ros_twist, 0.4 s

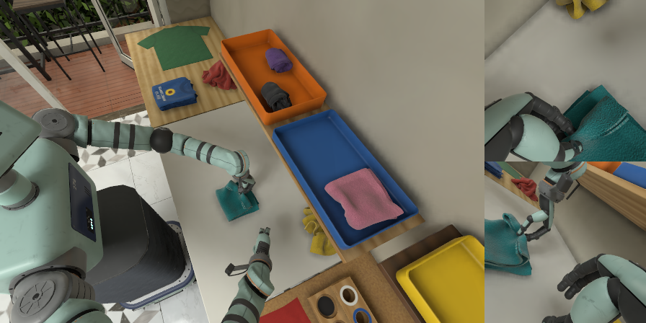R 529 -241 903, 12 24 -96, 69 68 26, 33, tips 12 16 104, 18 62 105, 3 62 105. L 552 -32 845, -44 -11 -89, -89 -5 45, 4, tips 15 -32 103, 18 -49 105, 3 -49 104. Base. Camera 405 -358 1696, 21 46 -86, 92 -39 1

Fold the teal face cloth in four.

right_twist: {linear: {x: 0.000, y: 0.000, z: 0.000}, angular: {x: 0.00, y: 0.00, z: 0.00}}
right_gripper: {position: 0.033}
right_thumb: {thumb_x: 0.000, thumb_y: 0.000, thumb_z: 0.000}
right_index: {index_x: 0.000, index_y: 0.000, index_z: 0.000}
right_middle: {middle_x: 0.000, middle_y: 0.000, middle_z: 0.000}
left_twist: {linear: {x: 0.021, y: 0.002, z: -0.055}, angular: {x: 0.01, y: 0.12, z: 0.00}}
left_gripper: {position: 0.000}
left_thumb: {thumb_x: 0.000, thumb_y: 0.000, thumb_z: 0.000}
left_index: {index_x: 0.000, index_y: 0.000, index_z: 0.000}
left_middle: {middle_x: 0.000, middle_y: 0.000, middle_z: 0.000}
cmd_vel: {linear: {x: 0.000, y: 0.000}, angular: {z: 0.000}}
